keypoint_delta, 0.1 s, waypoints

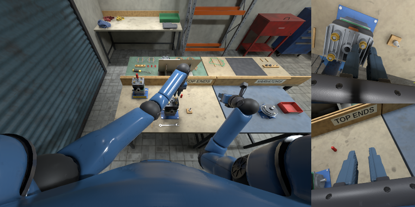R 436 529 420, 12 62 78, 99 0 -16, 24. L 159 614 500, 0 100 1, 99 0 16, 19. Base. Head 0 56. Camera 852, 0 83 56, 100 0 0

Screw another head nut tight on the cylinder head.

R500501501500500499500499499 L499493501494499516506499485 B500500500 E500500
